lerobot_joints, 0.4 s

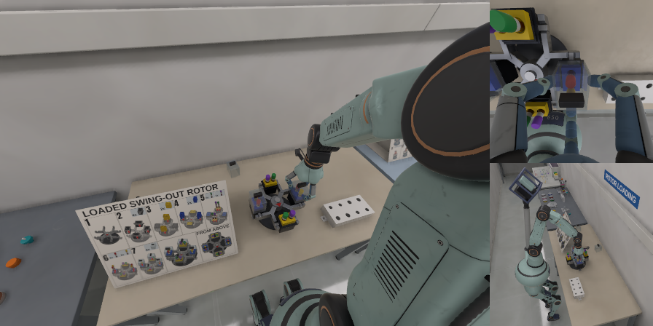R joints 19 6 123 5 42 98, 343 -120 151, 1 1 -100, -52 -85 -1, 54, tips 0 -35 146, 31 18 146, -30 17 146. Torso joints 255. Base. Camera 51 188 683, 66 -18 -73, -27 -96 0
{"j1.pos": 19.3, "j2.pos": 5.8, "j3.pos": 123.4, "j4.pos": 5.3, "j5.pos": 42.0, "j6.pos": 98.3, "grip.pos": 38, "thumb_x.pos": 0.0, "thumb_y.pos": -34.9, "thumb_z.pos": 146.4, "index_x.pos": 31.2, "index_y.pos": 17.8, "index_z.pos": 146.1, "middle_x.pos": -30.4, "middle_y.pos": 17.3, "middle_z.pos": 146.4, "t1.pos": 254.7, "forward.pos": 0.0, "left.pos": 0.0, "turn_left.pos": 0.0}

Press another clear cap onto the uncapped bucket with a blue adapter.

{"j1.pos": 19.3, "j2.pos": 6.4, "j3.pos": 123.7, "j4.pos": 5.5, "j5.pos": 41.0, "j6.pos": 98.2, "grip.pos": 28, "thumb_x.pos": 0.0, "thumb_y.pos": -29.7, "thumb_z.pos": 145.2, "index_x.pos": 25.4, "index_y.pos": 13.8, "index_z.pos": 144.5, "middle_x.pos": -25.2, "middle_y.pos": 13.7, "middle_z.pos": 145.1, "t1.pos": 254.7, "forward.pos": 0.0, "left.pos": 0.1, "turn_left.pos": 0.0}
